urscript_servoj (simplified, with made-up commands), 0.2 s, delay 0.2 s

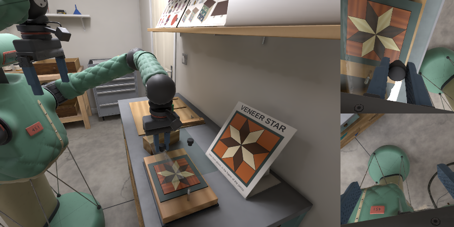R joints 137 55 -86 126 -43 105 -101, 429 -205 410, 0 0 -100, 0 -100 0, 110. L joints 112 6 -98 83 112 -87 7, 745 -214 191, 0 0 -100, -93 -36 0, 23. Torso joints 524. Camera 783 -668 553, -2 89 -45, 100 2 0
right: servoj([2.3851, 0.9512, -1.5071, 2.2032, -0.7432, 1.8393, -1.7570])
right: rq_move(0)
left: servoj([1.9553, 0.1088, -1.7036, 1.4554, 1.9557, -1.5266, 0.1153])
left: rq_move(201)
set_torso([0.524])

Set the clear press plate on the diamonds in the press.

right: servoj([2.3857, 0.9525, -1.5065, 2.2039, -0.7423, 1.8395, -1.7571])
left: servoj([1.9037, 0.1037, -1.7453, 1.4875, 1.9009, -1.4630, 0.1414])
left: rq_move(255)
